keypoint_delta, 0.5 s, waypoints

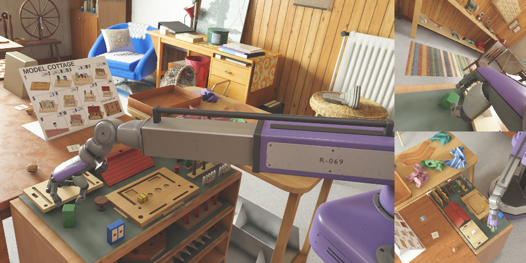R -286 596 739, 0 100 0, -99 0 -15, 36, tips 15 23 121, 24 73 123, 7 73 123, -9 31 78, -18 32 70. Base. Camera 692, 5 43 90, 99 -10 0

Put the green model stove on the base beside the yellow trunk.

R500530500495500499504500500t500500500i500500500m500500500r500500499l500500500
